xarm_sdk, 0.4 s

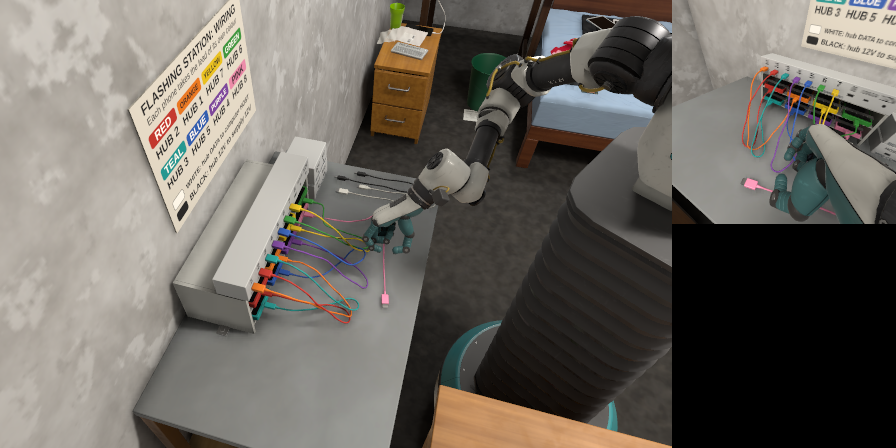R 343 -382 904, 36 29 -89, 64 -77 1, 11, tips 18 29 106, 18 65 107, 6 43 74, -10 40 66, -21 39 60. Base. Camera 874 10 1768, -45 -47 -76, -72 69 0
arm.set_servo_cartesian([343.5, -382.0, 904.3, 179.3, -27.6, 40.4])
arm.set_gripper_position(96)
arm.move_thumb(17.8, 28.6, 106.2)
arm.move_index(17.5, 65.3, 107.4)
arm.move_middle(6.1, 43.3, 73.8)
arm.move_ring(-9.8, 40.0, 66.3)
arm.move_little(-21.1, 38.9, 59.8)
base.move(0.0, 0.0, 0.0)

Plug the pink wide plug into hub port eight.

arm.set_servo_cartesian([344.8, -373.6, 837.1, 179.9, -28.1, 43.1])
arm.set_gripper_position(100)
arm.move_thumb(17.8, 28.3, 106.1)
arm.move_index(17.4, 65.7, 107.4)
arm.move_middle(6.1, 43.3, 74.0)
arm.move_ring(-9.9, 40.1, 66.2)
arm.move_little(-21.2, 39.3, 59.5)
